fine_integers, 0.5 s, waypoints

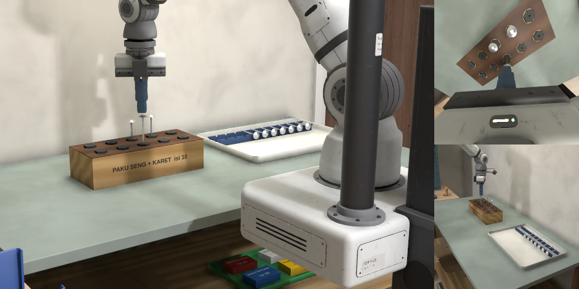R 589 148 162, 0 0 -100, -53 -85 0, 0. Base. Camera -813 948 506, 78 -56 -26, -58 -81 0
58950,14808,16225,30149,-8706,-57,0,0,0,0

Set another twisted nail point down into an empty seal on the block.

58878,14740,14074,30143,-8708,-55,25,15,0,0
